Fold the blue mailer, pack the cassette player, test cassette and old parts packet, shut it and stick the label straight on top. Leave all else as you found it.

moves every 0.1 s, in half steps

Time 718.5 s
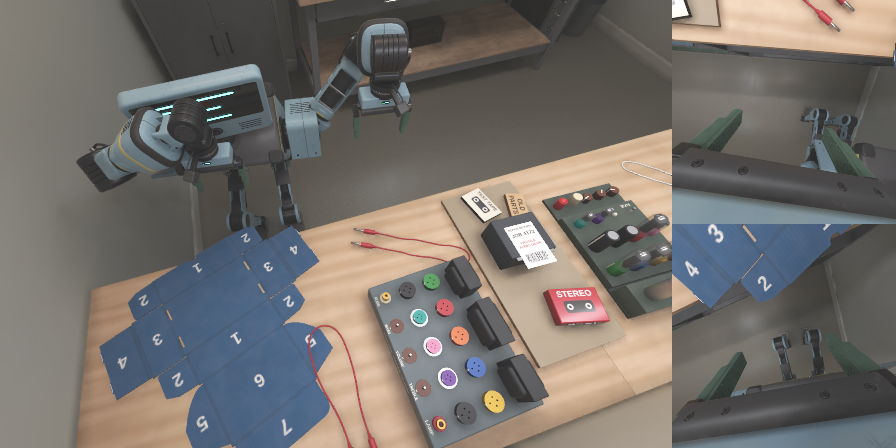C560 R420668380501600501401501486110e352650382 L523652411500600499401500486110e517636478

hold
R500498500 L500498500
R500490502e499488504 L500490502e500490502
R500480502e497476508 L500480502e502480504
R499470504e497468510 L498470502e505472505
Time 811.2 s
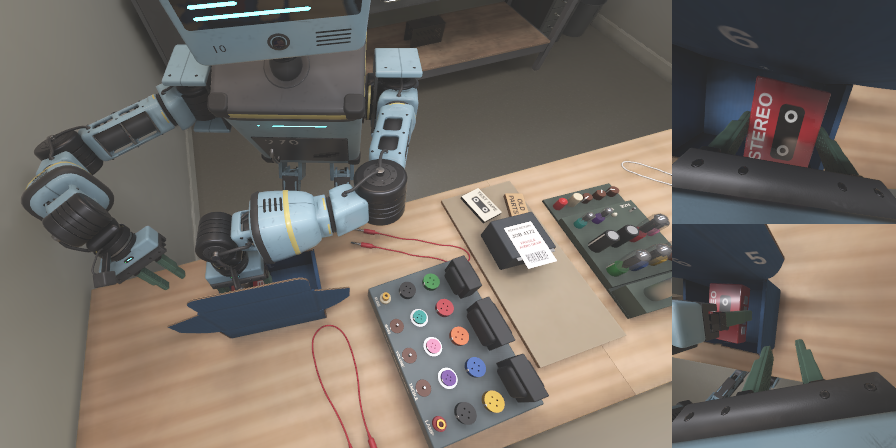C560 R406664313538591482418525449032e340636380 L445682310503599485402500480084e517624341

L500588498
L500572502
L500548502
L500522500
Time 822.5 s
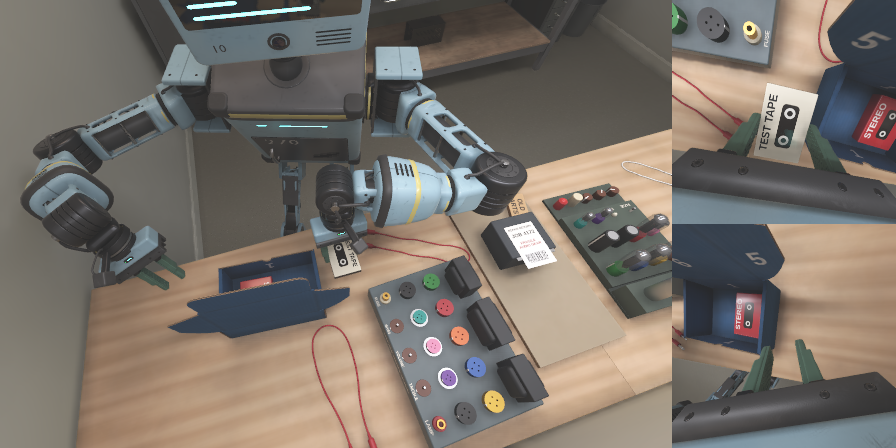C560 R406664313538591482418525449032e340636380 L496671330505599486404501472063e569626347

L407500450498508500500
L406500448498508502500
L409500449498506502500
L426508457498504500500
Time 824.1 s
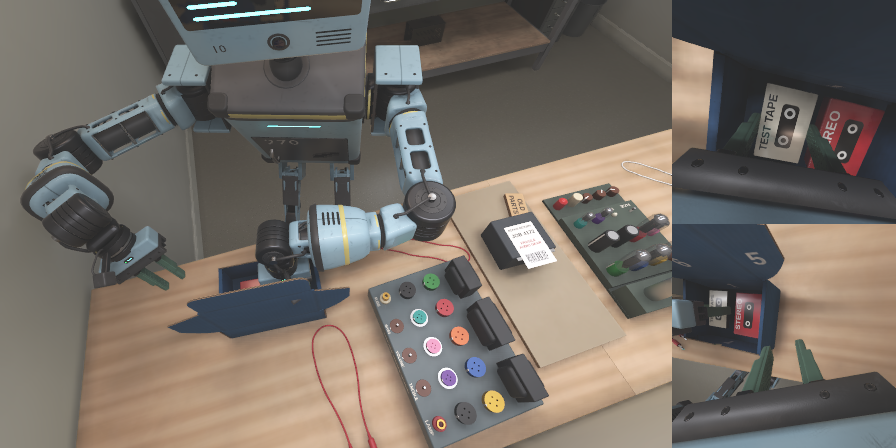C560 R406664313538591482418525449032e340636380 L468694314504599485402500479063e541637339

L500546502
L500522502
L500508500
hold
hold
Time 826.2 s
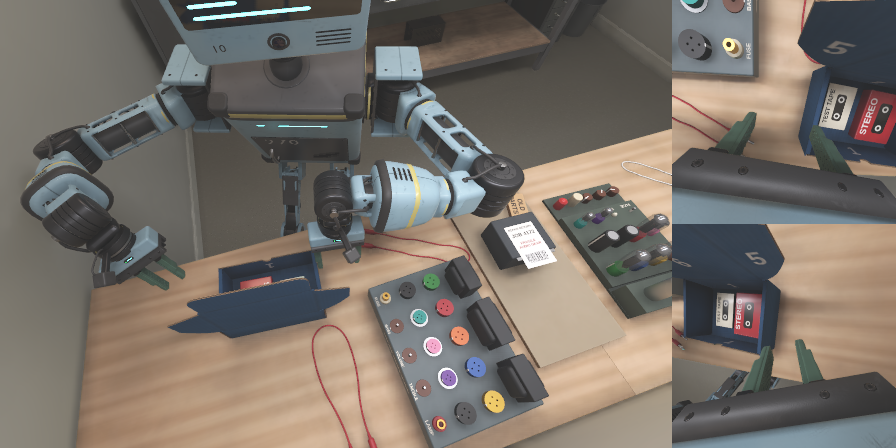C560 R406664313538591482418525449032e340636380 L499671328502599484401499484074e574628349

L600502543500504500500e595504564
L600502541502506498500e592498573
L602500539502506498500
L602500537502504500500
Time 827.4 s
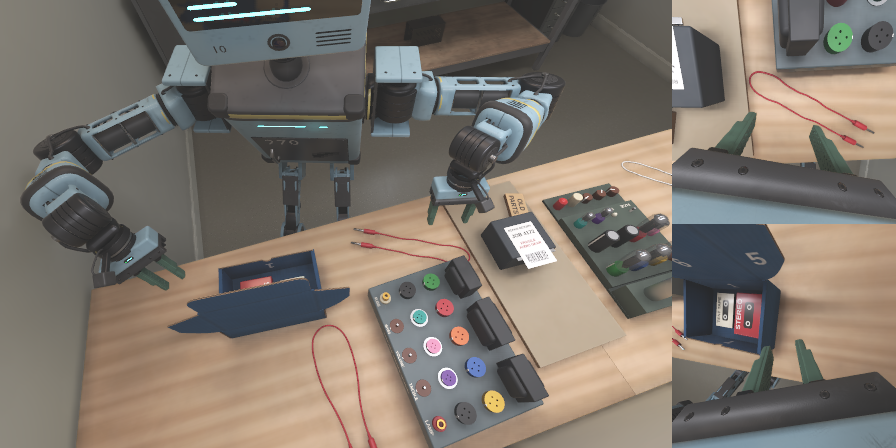C560 R406664313538591482418525449032e340636380 L564671354500599484400499494074e617632421

L599500546500504498500
L598500544500504500500
L598500544502504500500
L598500544502504500500e476508580
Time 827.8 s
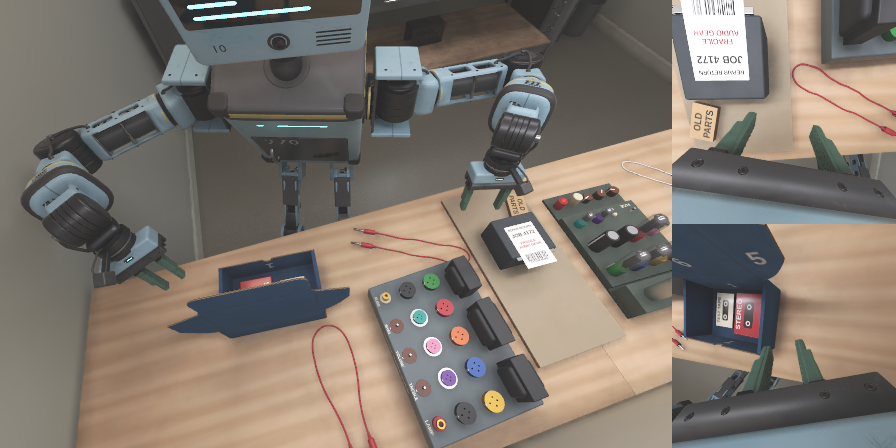C560 R406664313538591482418525449032e340636380 L589671365500599484400499497074e614634445

L600500543502504498500e477512570
L600498541500506498500e477510557
L600500539e480508547
L600502541500504500500e483506537
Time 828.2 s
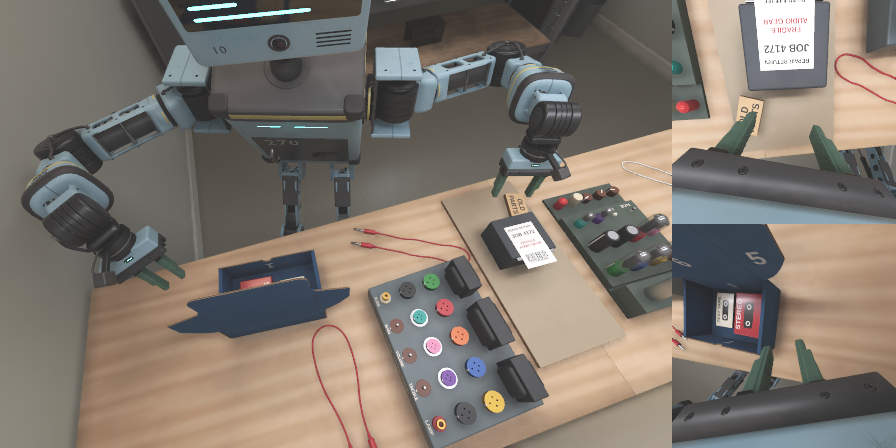C560 R406664313538591482418525449032e340636380 L608671374499599484400499501074e609636458

L583510536500504498500e487504524
L555532523502502498500
L528534511
L508516503
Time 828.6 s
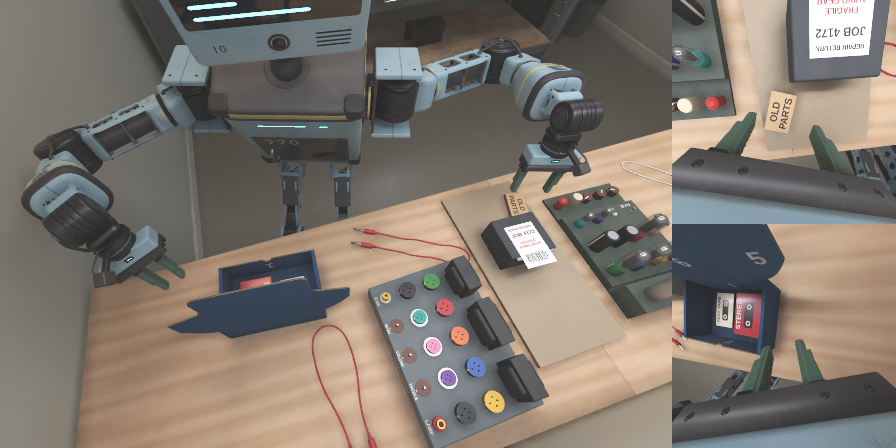C560 R406664313538591482418525449032e340636380 L624676380499599484400499503074e607637462

L502502500
L500500500
L500500500500502500500
hold
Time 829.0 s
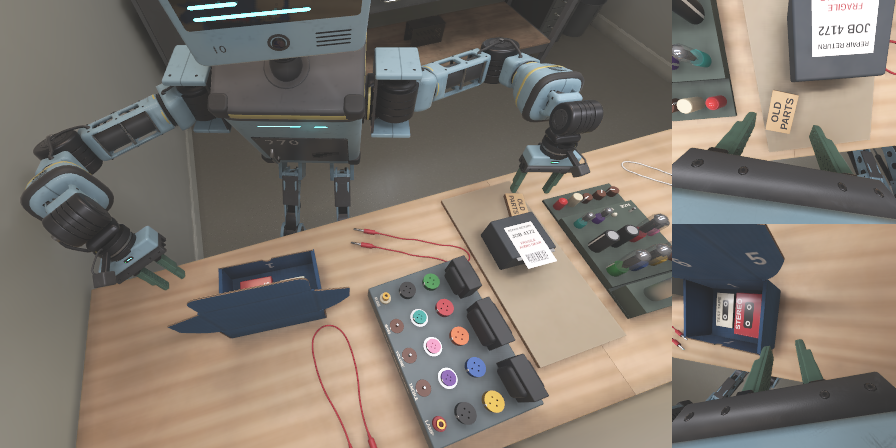C560 R406664313538591482418525449032e340636380 L625677381499599484400500503074e606637463

L500500500500500500500
L500518500
L500548502500498500500
L500566502e495510509
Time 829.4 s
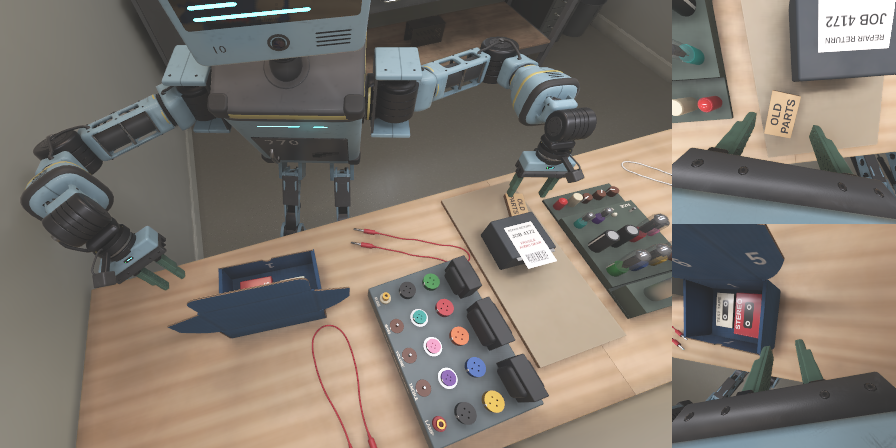C560 R406664313538591482418525449032e340636380 L625684381499599484400500502074e606637463

L500568502500498500500e497516504
L500558500e498510502
L500544500e498508502
L500528500
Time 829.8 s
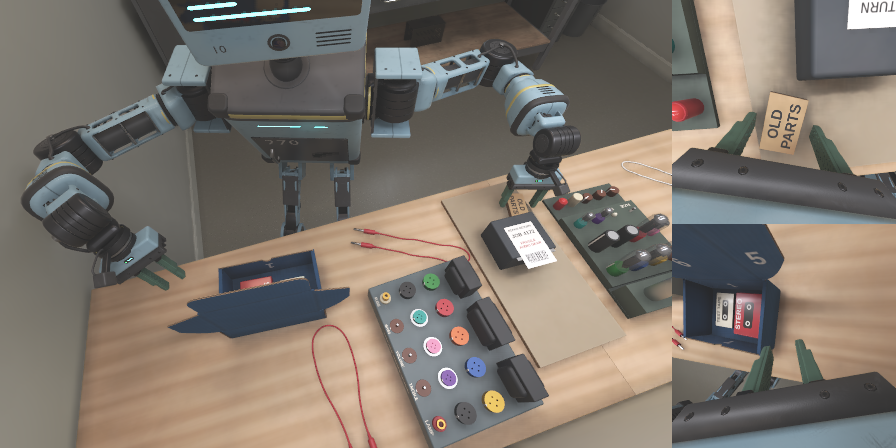C560 R406664313538591482418525449032e340636380 L625695381500599485400500502074e606639464

hold
L500502500
L500500500500500500497
L500500500500500500496
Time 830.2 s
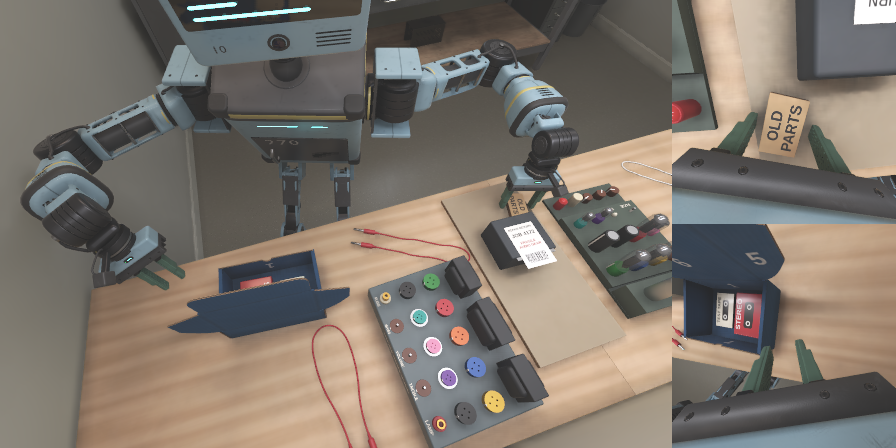C560 R406664313538591482418525449032e340636380 L625696381500599484400500502070e606640464

L500500500500500500497
hold
L500500500500500500497
hold
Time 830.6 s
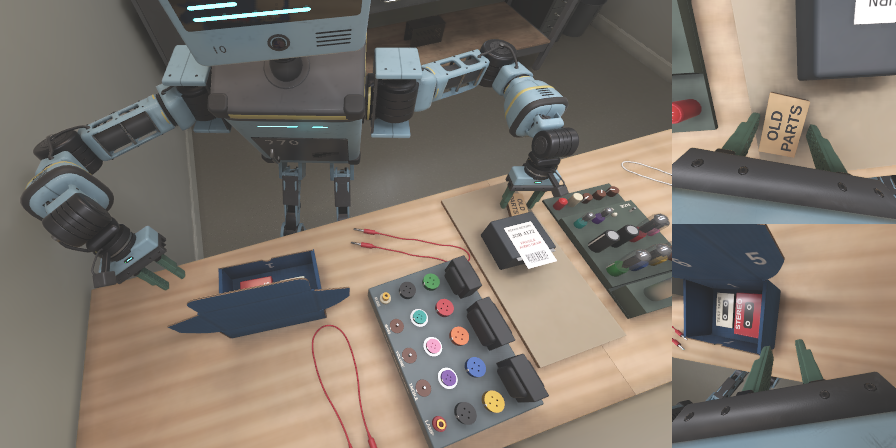C560 R406664313538591482418525449032e340636380 L625696381500599484400500502065e606640464

L500500500500500500497
hold
L500500500500500500497
hold
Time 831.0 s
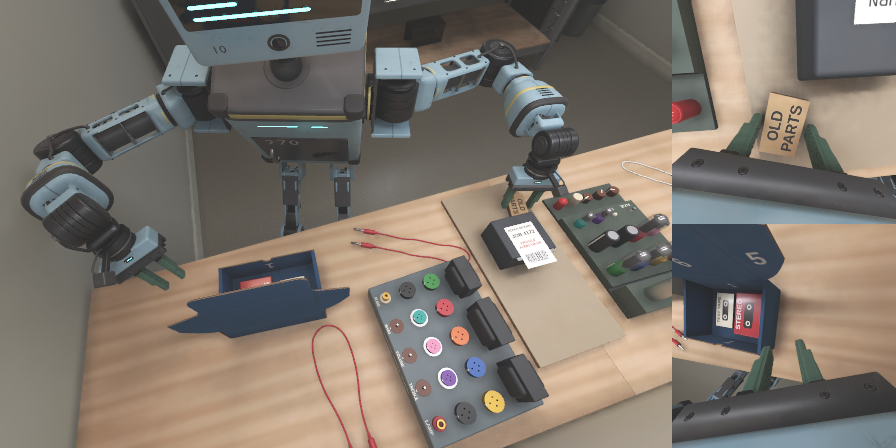C560 R406664313538591482418525449032e340636380 L625696381500599484400500502059e606640464

L500500500500500500497
hold
L500500500500500500497
hold
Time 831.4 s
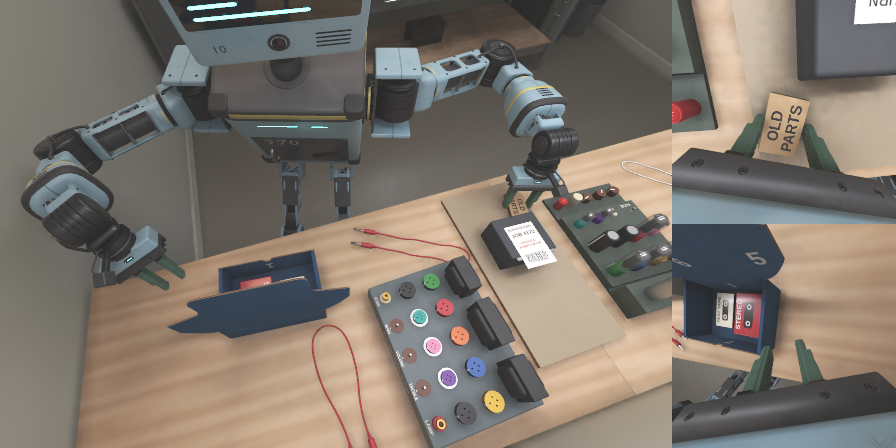C560 R406664313538591482418525449032e340636380 L625696381500599484400500502053e606640464

L500498500500500500497
hold
L500500500500500500497
hold
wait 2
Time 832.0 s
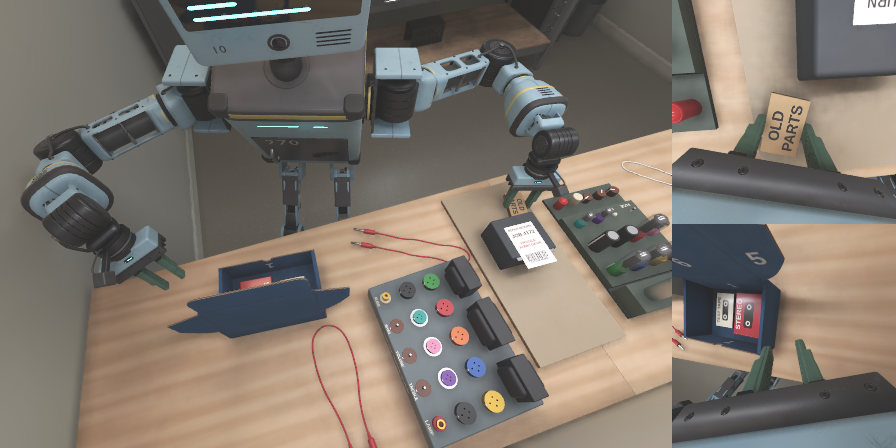C560 R406664313538591482418525449032e340636380 L625696381500599484400500502049e606639464

L500456500
L498412498e502486500
L492400497e505488493
L483412492e508490487
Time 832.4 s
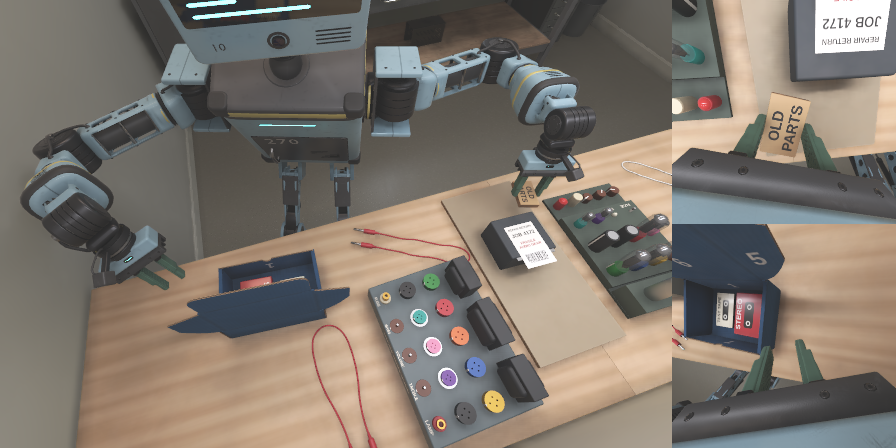C560 R406664313538591482418525449032e340635380 L623678380500599484400500502049e606637463

L457438481500498500500e510492483
L430464471500496500500e513496474
L412484463500496500500
L406496460500496500500
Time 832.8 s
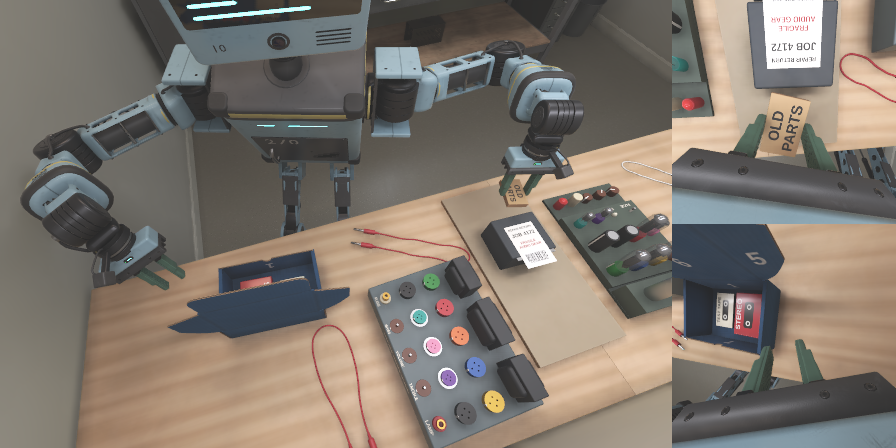C560 R406664313538591482418525449032e340636380 L610671375500599484400500499049e609636458

L402500460500496500500e522494449
L402500458500496502500e524498436
L404500458500496502500
L404502458500496500500
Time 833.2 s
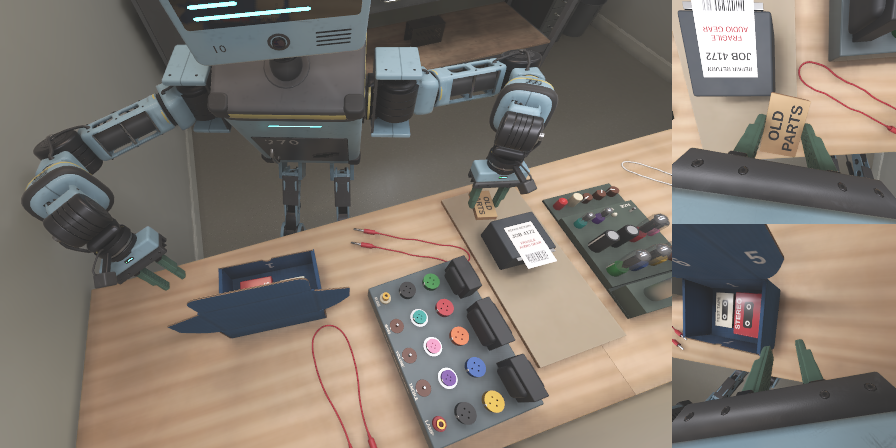C560 R406664313538591483418525449032e340636380 L589671366501599485400500496049e614634445

L404500456498496500500
L405500454500496502500
L405500454500496502500
L405502454500496500500
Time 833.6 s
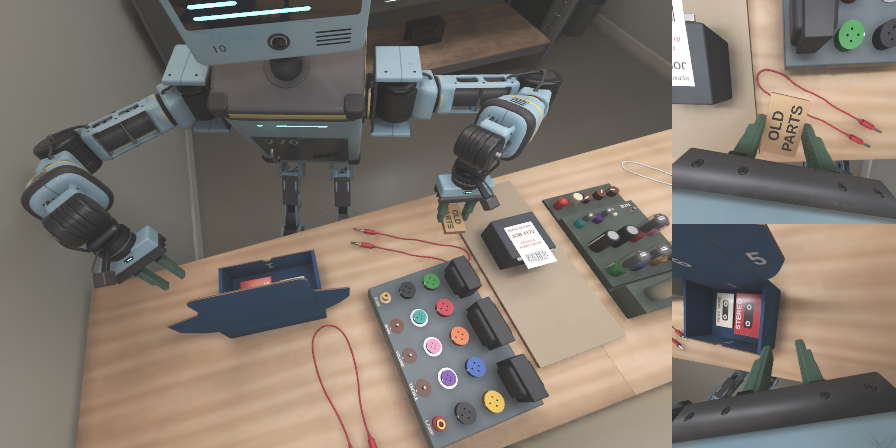C560 R406664313538591482418525449032e340636380 L565671354502599485400500493049e617631420

L406500456498496500500
L404500458498496502500
L402500458500496502500e461492372
L402500460500496500500e450490375
